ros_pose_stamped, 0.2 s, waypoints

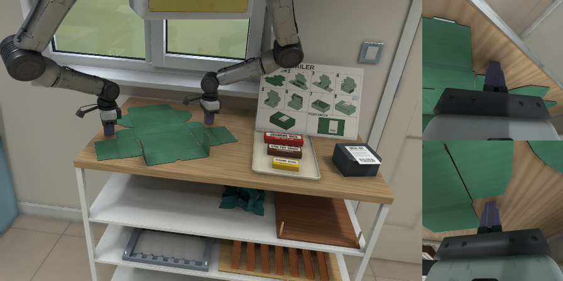R 292 -195 16, 0 -2 -100, 100 1 0, 0. L 290 219 17, 0 2 -100, 100 1 0, 0. Base. Camera -960 308 659, 81 -34 -48, -35 -93 6
right_pose: {position: {x: 0.2916, y: -0.1953, z: 0.0157}, orientation: {x: 0.705, y: 0.709, z: -0.008, w: 0.005}}
right_gripper: {position: 0.0000}
left_pose: {position: {x: 0.2895, y: 0.2193, z: 0.0166}, orientation: {x: -0.704, y: -0.711, z: -0.006, w: 0.007}}
left_gripper: {position: 0.0000}
base: {forward: 0.0000, left: 0.0000, turn_left: 0.000}

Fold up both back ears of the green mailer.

right_pose: {position: {x: 0.2916, y: -0.1915, z: 0.0098}, orientation: {x: 0.705, y: 0.709, z: -0.007, w: 0.005}}
left_pose: {position: {x: 0.2898, y: 0.2160, z: 0.0105}, orientation: {x: -0.703, y: -0.711, z: -0.006, w: 0.006}}
